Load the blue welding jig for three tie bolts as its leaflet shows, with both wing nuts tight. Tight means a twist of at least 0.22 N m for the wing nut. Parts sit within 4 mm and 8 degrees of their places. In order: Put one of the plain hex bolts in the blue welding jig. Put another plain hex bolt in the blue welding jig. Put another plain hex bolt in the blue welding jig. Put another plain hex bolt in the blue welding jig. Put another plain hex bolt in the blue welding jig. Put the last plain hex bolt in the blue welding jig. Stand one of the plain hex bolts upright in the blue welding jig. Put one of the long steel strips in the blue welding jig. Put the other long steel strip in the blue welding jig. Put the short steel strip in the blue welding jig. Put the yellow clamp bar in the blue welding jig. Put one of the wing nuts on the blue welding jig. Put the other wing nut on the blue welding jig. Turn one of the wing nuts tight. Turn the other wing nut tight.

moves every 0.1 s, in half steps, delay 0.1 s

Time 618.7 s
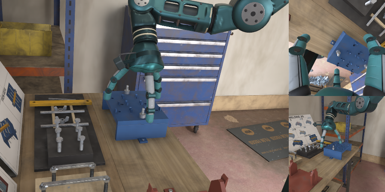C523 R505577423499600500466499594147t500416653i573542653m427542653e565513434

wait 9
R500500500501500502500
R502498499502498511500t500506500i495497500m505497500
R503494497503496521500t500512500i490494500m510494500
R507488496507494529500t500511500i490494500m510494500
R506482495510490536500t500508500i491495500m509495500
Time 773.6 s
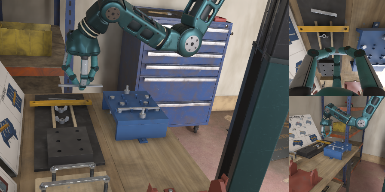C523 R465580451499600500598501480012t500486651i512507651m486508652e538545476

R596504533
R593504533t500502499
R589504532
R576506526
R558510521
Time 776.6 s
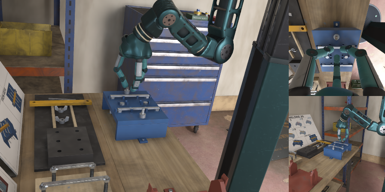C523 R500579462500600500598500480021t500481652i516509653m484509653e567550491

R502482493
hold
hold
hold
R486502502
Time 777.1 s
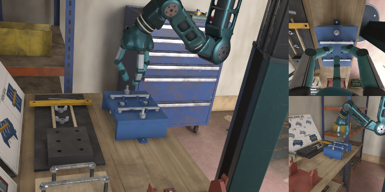C523 R500574460500600500598500480025t500479652i518511652m482511652e564550489

R470504502500502500500
R446508505500504500500
R424510508500506500500
R407512509500508500500
R399512509500510500500
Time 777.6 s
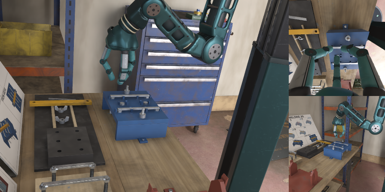C523 R487576462500600500597500477025t500479652i518511652m482511652e557550485

R394512510500510503500
R396514511500510503500
R397514510500510503500
R399514509500508503500
R408520514501508502500
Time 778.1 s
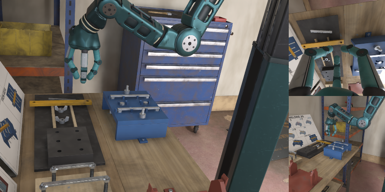C523 R459580465500600500595500468025t500479652i518511652m482511652e536544480

R422526517500508500500
R452528518
R481524514
R495514507
R501504502500500503500
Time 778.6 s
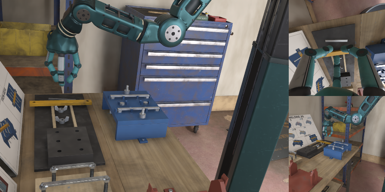C523 R445586469501600500593499464026t500479652i518511652m482511652e524538479

hold
hold
R500512503
R498526507
R498542513
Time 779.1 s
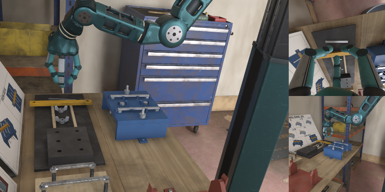C523 R445588469500600500593500464026t500479652i518511652m482511652e524539479

R496550514
R499546511
R500536506
R500528503501498502500
R500522503
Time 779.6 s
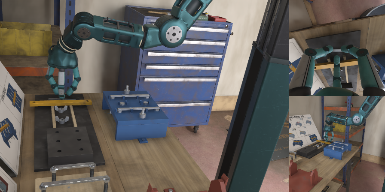C523 R444599472500600500593500464026t500479652i518511652m482511652e525539481

R500514506500500500500
R499506511
R498504515
R497502518
R498496515
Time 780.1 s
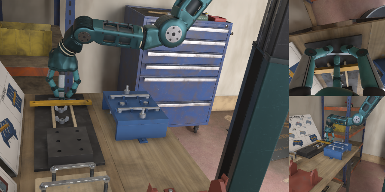C523 R443602474500600500594500465025t500479652i518510652m481511652e524539481

R499488508
R500472500
R502456493
R503444479
R505444469
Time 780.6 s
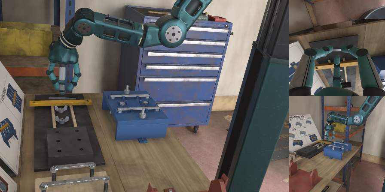C523 R444595475500600500594500465025t500479652i518511652m482511652e525539482

R505456472
R504472480
R502486490
R500494497
hold
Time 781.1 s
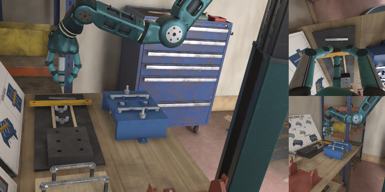C523 R445586469500600500594500465025t500479652i518511652m482511652e524539479

hold
Rt500499500
Rt500491503i508505503m492505503
Rt500474506i525515506m475515506
Rt500453503i542524503m459524503
Rt500450497i544526497m456526497
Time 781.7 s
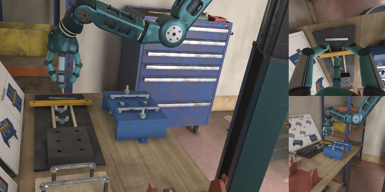C523 R445586469500600500594500465062t500460657i534520658m466520657e524539479

Ri531518494m469518494
Rt500483496
Rt500492498
Rt500496499
hold
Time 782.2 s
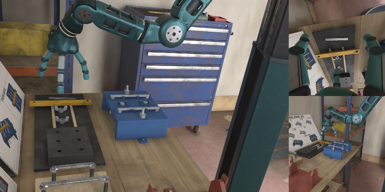C523 R445586469500600500594500465147t500415653i572542653m428542652e524539479

R500502500t500507500i498499500m503499500
R500506500t500513500i493496500m508496500
R500508497500498500500t500512500i490494500m511494500
R500510497500496500500t500509500i491495500m510494500
R500512497t500506500i491495500m510494500
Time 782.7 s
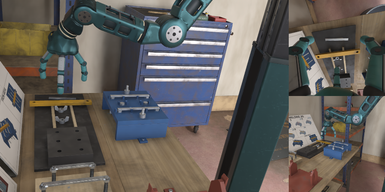C523 R444587469500600500594500466129t500427653i564537653m437536653e524539479

R502512499500498500500t500505500i491495500m510494500
R503510497500498500500t500505500i491495500m510494500
R502508499t500506500i491495500m510494500
Rt500507500i491495500m510494500
R500500500t500508500i491495500m510494500
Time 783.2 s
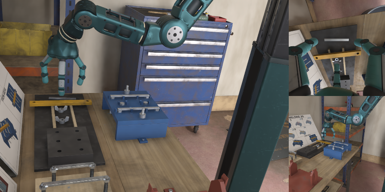C523 R445590469500600500594500467101t500437653i551529653m452528653e525539479

Rt500509500i490494500m510494496
Rt500509499i490494496m510494491
Rt500508500i490494492m510494487
Rt500509500i490494487m510494488
Rt500512494i490494488m510494493
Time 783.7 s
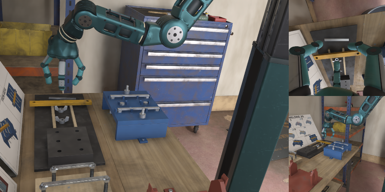C523 R445590469500600500594500467066t500450653i534520647m469518641e525539479

Rt500512489i490494492m509495497
Rt500511486i491495496m509495499
Rt500511490i492495499m505497500
Rt500509495m505497500
Rt500507498i495497500
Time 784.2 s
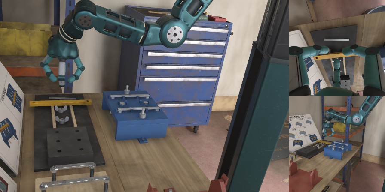C523 R445590469500600500594500467033t500470637i520512637m481511637e525539479

Rt500505500
Rt500504500
Rt500506500
Rt500502499i498499499m502499499
Rt500503498i496498497m504498497
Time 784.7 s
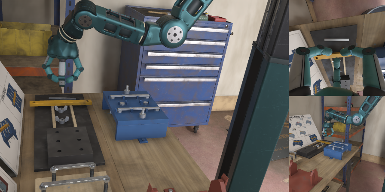C523 R445590469500600500594500467022t500479637i516509637m484509637e525539479

Rt500501500i499500500m500500499
Rt500502499i498499499m502499499
Rt500501501i502501502m498501502
Rt500502501i502501501
Rt500501501m498501501
hold
R500502500t500498500i502501500m498501500
R498512507m498501500
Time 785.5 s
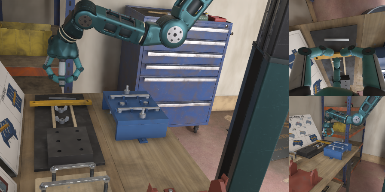C523 R445590469500600500594500467020t500482637i516509637m484509636e525539479

R496522514
R496534522
R495544525
R497546521
R498542513
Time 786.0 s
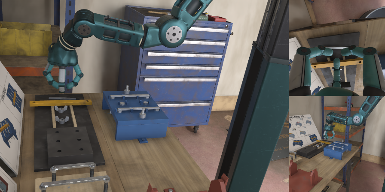C523 R444598473500600500594500467023t500480637i517510637m483510637e525539481

R500532506
R500524503
R500520500
R500518500498498501500
R500510500
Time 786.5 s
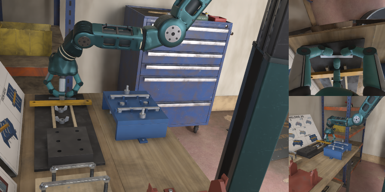C523 R444606474500600500595500467023t500480637i517510637m483510636e524539482

R502506499500500500500
hold
Rt500503501i498499501m502499501
Rt500505501i496498501m504498501
Rt500505500
